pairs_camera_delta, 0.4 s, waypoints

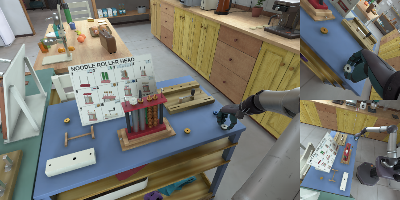R 357 119 844, 4 80 59, -57 -47 67, 28, tips 15 25 124, 21 68 126, 4 68 126, -13 69 122, -28 73 110. Base. Camera 645, -3 -79 -61

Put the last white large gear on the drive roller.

position x=+0 y=+7 z=+5 rotation rx=+0.1 ry=+0.1 rz=+0.0 grip=-19 thumb thumb_x=+0 thumb_y=+6 thumb_z=-1 index index_x=+0 index_y=-6 index_z=+0 middle middle_x=+0 middle_y=-4 middle_z=-1 ring ring_x=+0 ring_y=-10 ring_z=+0 little little_x=+0 little_y=-11 little_z=+0 | base forward=+0 left=+0 turn_left=+0.0
